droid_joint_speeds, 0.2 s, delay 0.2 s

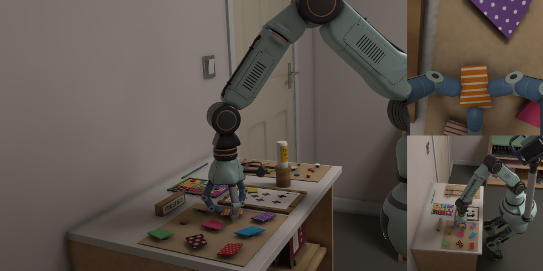R joints -26 28 106 -8 37 -35, 409 217 809, 0 0 -100, 39 92 0, 31, tips 0 -25 132, 21 11 132, -19 11 133. Torso joints 194. Base. Camera 50 1199 1253, 38 -90 -22, -93 -37 -7

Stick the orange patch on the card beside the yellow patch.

[0.00, 0.00, 0.00, 0.00, 0.00, 0.00, 0.89, 0.000, 0.000, 0.000, 0.000, 0.000, 0.000, 0.000, 0.000, 0.000, 0.000, 0.000, 0.000, 0.00]
